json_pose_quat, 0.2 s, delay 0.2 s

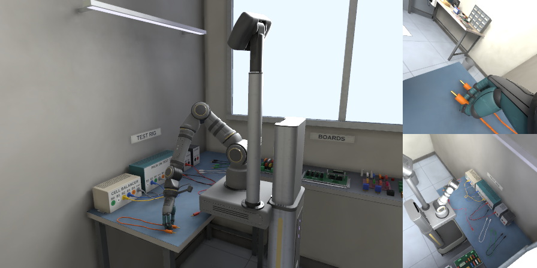R 247 294 12, -9 -3 -100, -17 99 -2, 8, tips 13 30 105, 18 51 106, 4 49 105. Base. Camera -374 1068 625, 50 -84 -22, -86 -51 -2
{"arm": {"position": [0.247, 0.294, 0.012], "rotation": [0.047, 0.085, -0.995, 0.013], "gripper": 0.008, "thumb": [0.013, 0.030, 0.105], "index": [0.018, 0.051, 0.106], "middle": [0.004, 0.049, 0.105]}, "base": [0.000, 0.000, 0.000]}

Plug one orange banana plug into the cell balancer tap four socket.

{"arm": {"position": [0.256, 0.293, 0.029], "rotation": [0.045, 0.063, -0.997, 0.016], "gripper": 0.000, "thumb": [0.014, 0.050, 0.096], "index": [0.017, 0.036, 0.100], "middle": [0.004, 0.043, 0.102]}}
